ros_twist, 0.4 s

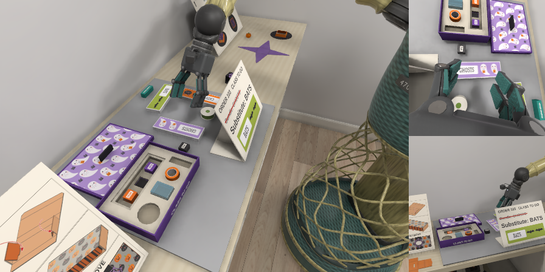R 752 -164 123, 37 35 -86, 70 -71 1, 74. Base. Camera 760 438 561, -7 -70 -71, -99 12 -2

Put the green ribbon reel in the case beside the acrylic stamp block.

twist: {linear: {x: -0.137, y: -0.075, z: -0.062}, angular: {x: -0.03, y: 0.02, z: 0.58}}
gripper: {position: 0.074}
cmd_vel: {linear: {x: 0.000, y: 0.000}, angular: {z: 0.000}}
